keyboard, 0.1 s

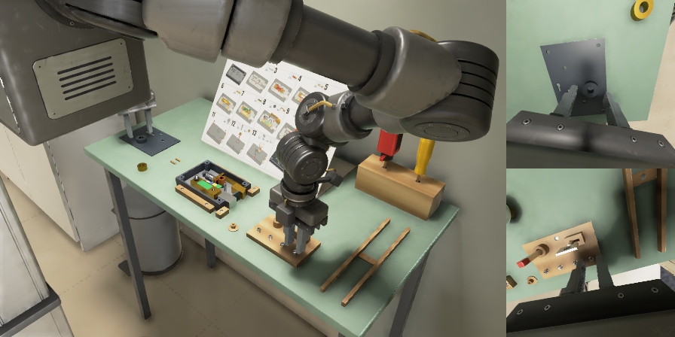R 82 614 615, 0 100 0, 68 0 -74, 20. L -338 620 1086, 0 100 0, -87 0 -50, 48. Base. Camera 659, 0 57 82, 100 0 0

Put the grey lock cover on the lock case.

L> f4
